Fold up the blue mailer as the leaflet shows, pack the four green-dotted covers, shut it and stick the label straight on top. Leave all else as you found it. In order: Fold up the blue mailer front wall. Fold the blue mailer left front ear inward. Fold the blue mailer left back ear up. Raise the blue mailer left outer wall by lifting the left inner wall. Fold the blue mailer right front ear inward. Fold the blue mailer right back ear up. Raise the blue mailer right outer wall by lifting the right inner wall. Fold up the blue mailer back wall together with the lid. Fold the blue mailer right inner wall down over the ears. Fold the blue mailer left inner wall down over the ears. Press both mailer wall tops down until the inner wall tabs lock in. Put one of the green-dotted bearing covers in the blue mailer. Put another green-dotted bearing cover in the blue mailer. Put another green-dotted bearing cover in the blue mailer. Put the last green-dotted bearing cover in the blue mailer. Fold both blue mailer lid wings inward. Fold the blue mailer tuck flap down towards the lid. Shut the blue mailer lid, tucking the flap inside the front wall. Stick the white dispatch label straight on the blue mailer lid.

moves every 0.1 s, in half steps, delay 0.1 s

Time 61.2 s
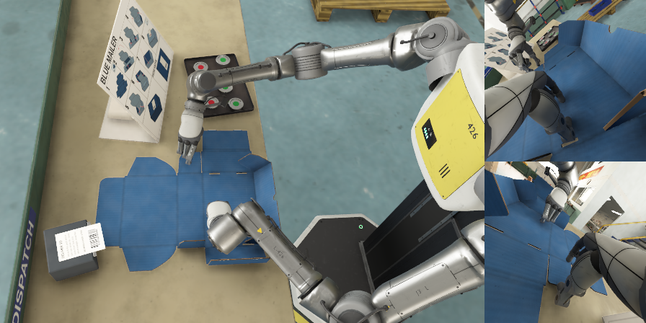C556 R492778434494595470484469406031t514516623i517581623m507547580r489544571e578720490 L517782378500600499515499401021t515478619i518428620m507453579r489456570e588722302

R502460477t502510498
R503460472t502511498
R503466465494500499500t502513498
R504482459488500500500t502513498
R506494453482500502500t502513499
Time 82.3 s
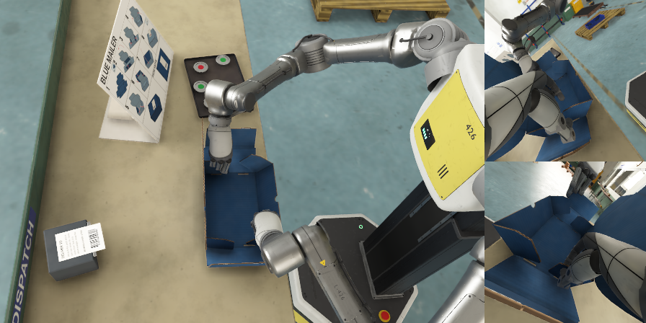C556 R516770423499600500504500400000t519544622i520557623m507548567r489546560e583718498 L546757360499600505512505401027t515479622i517420624m507453580r489456571e608718272

Rt503526486
Rt503526486
Rt503526486 L503502501
R504506500t503526486 L509512499
R504508500t503526486 L513524499
Rt503526486 L518532498
Rt503526486 L518536498500502500500
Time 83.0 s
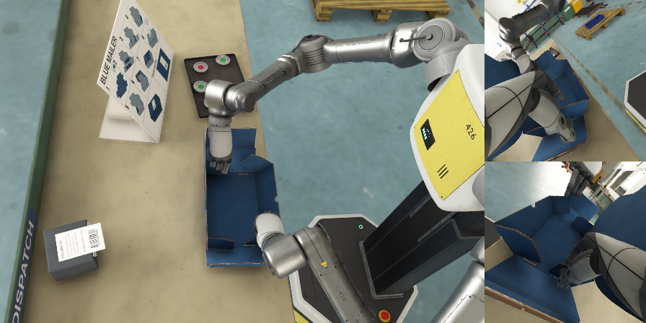C556 R516771423499600500504500400000t519544622i520557623m507548567r489546560e583719499 L547759360499600505512505401027t515479622i517420624m507453580r489456571e610719271

Rt503526486 L501528497500502496500
Rt503526486 L481518496502500492500
Rt503526486 L465512497502500489500
Rt503526486 L455514496500500486500m500500501
Rt503526486i504479487 L452520495499500484500
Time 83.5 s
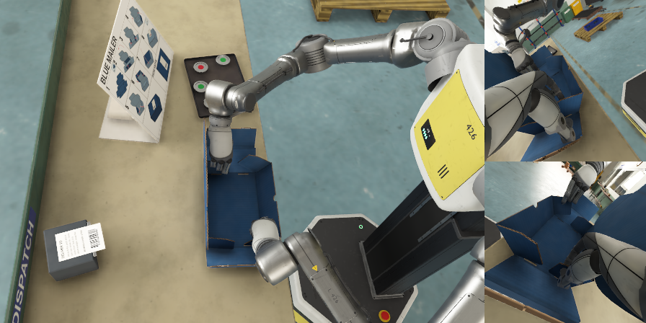C556 R516771423499600500504500400000t519544622i520557623m507548567r489546560e583719498 L545766359504600506511506401027t515479622i517420624m507453579r489456571e608720273

Rt503526486 L455526496500500486500
Rt503526486 L467528497502500489500m500500502
Rt503526486i504479487 L480528499500500493500
Rt503526486 L493524500
Rt503526486 L499524498m500499503
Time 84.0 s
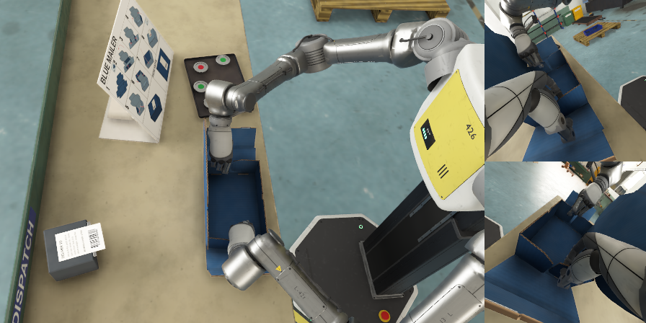C556 R516771423499600500504500400000t519544622i520557623m507548567r489546560e583719499 L535772359516598507512505401027t515479622i517420624m507454579r489456571e599719281

Rt503526486 L504520500
Rt503526486 Lm500499505
Rt503526485
Rt503526486
Rt502520490i503484491 Lm499499506r500500502
Rt501507497i501494497 Lm499499507
R500502500t500499500i499500500
Ri500501500 Lm500498508
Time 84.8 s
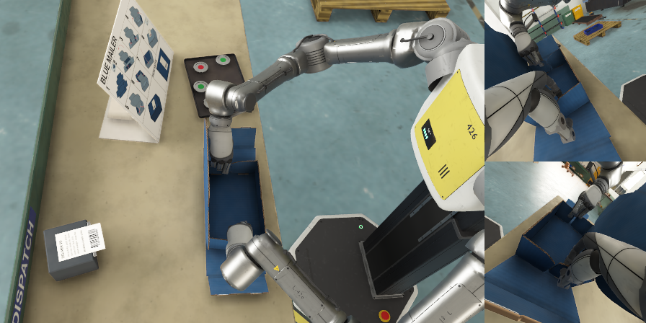C556 R516771423499600500504500400000t519544622i520558623m507548567r489546560e583719498 L534773359515599507512506401027t515479622i517420624m506453577r489457571e598719281

R498498501t500499500 Lm500498508
R500486500i500501500 Lm500498509
R504468500t500497500i500503500
R510444501t499493500i499507500m500499504r500499503
R515426505t498490500i498510500m500499506r500499506
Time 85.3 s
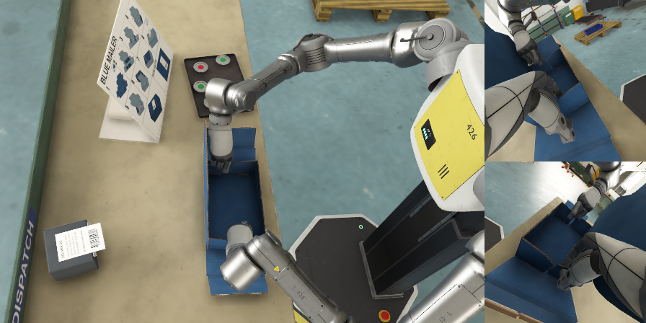C556 R517768423500600500505500400000t518541622i519560623m507548567r489546560e582718499 L534773358515599507512506401027t515479622i517420624m507454579r489457571e599719281

R515422516496500498500m500500507r500499506 Lm500498508
R515424531492500498500m500500507r500499506 Lr499499501
R515432545490502499500i500502500m500500506r500499505 L506520501m500497509
R514440558490502499500m500500502r500499504
R511456562492500498500m500500502
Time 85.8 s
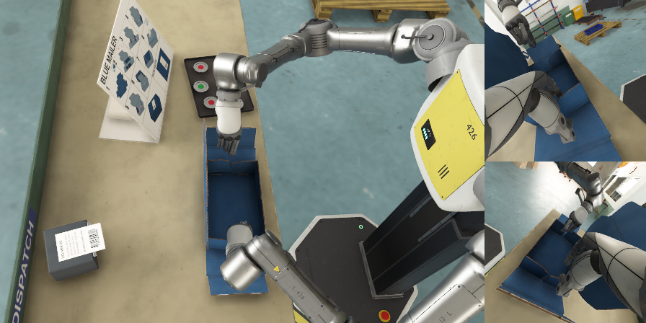C556 R521748429499600495504495400011t516531622i518571623m507547578r489544569e585710509 L534772358515599508512506401027t515479622i517420624m507454580r489456571e599719281

R509476566491498497500m500500502
R507494577491498497500 Lm499498508r501500501
R507506588492498498500 Lr501501501
R505512589493496500500
R505514582493496500500
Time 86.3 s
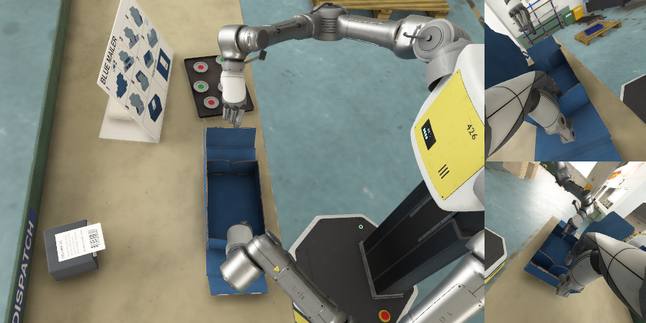C556 R523742448500599487505487401012t516531622i518571624m507547580r489544571e594705521 L534772359515599508512506401027t515479622i517420624m507454580r489456571e599719281

R505520563492498498500 Lm500498507
R503530541489498498500
R501546523486498497500
R500562514482500498500 Lr500499502
R499572510480500499500
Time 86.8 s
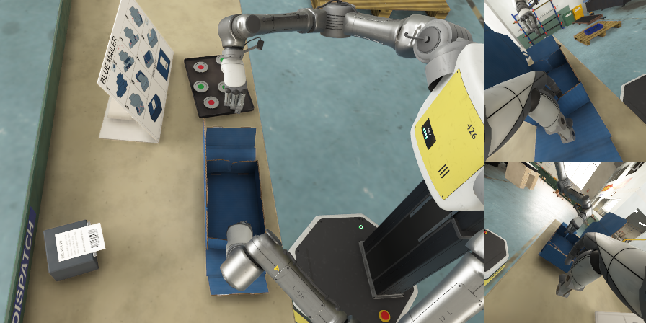C556 R524750463502597476507476403012t516531622i518571624m507547580r489544571e601707524 L534772359515599507512506401027t515479622i517420624m507454580r489457571e599719281

R500576504478500500500 Lm499498506
R499562503483500499500
R501542502489500498500
R500520500494500499500
hold
